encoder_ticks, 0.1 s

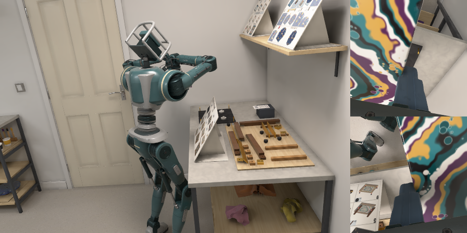R joints 103 2 -82 99 -76 95 -39, 323 79 316, 0 0 -100, 66 75 0, 0. L joints 108 64 -95 104 -80 78 0, 491 274 315, 27 -22 -94, 65 76 1, 0. Torso joints 463. Base. Camera -929 -1405 770, 59 74 -33, 75 -65 -11
3219,2068,1109,3179,1185,3133,1599,0,3271,2775,966,3233,1136,2937,2045,0,463,0,0,2048

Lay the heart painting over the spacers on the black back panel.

3220,2067,1110,3179,1185,3133,1599,1,3272,2776,967,3234,1137,2937,2044,0,463,12,8,2048
